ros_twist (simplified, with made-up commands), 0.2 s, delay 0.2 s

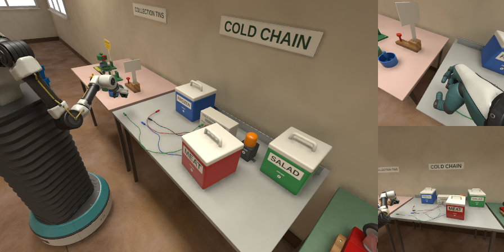R 452 -290 133, 15 41 -90, 90 -43 -4, 14, tips 17 26 107, 17 68 108, 6 44 74, -10 40 67, -21 39 60. Base. Camera -503 -1118 771, 76 25 -60, 34 -94 4

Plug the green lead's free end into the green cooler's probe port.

twist: {linear: {x: -0.067, y: -0.061, z: -0.152}, angular: {x: -0.12, y: 0.01, z: -0.09}}
gripper: {position: 0.014}
thumb: {thumb_x: 0.000, thumb_y: 0.000, thumb_z: 0.000}
index: {index_x: 0.000, index_y: 0.000, index_z: 0.000}
middle: {middle_x: 0.000, middle_y: 0.000, middle_z: 0.000}
ring: {ring_x: 0.000, ring_y: 0.000, ring_z: 0.000}
little: {little_x: 0.000, little_y: 0.000, little_z: 0.000}
cmd_vel: {linear: {x: 0.000, y: 0.000}, angular: {z: 0.00}}
